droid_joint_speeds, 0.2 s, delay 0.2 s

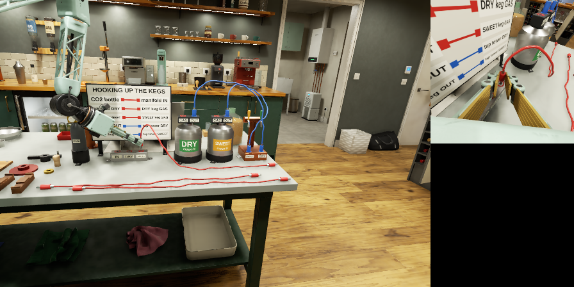R joints -67 62 136 30 -71 12, 461 589 102, 70 42 -57, 51 -86 0, 17. Torso joints 225. Camera 613 -580 497, 18 93 -33, 98 -18 5

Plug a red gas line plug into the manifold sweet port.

[0.00, 0.05, -0.02, 0.00, -0.02, 0.01, 1.00, 0.000]
